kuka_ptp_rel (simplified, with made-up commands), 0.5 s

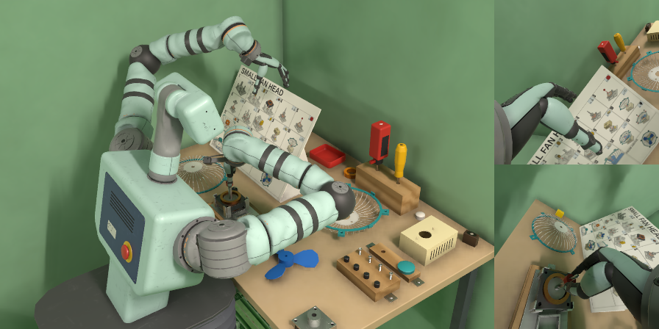R joints 101 24 -60 120 92 -93 86, 351 140 114, -9 5 -100, 50 87 0, 6, tips 13 26 104, 13 52 105, 6 37 53. L joints 136 83 -84 102 -110 92 -166, 554 222 312, 0 0 -100, -99 17 0, 81, tips 13 10 103, 18 -89 104, 3 -90 105. Torso joints 128. Base. Camera -286 -1021 1006, 43 72 -54, 84 -54 -5

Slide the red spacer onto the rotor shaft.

R: PTP_REL {A1 -0.52, A2 -0.16, A3 -0.36, A4 0.03, A5 -0.73, A6 0.17, A7 -0.10}
R: GRIP(0.0)
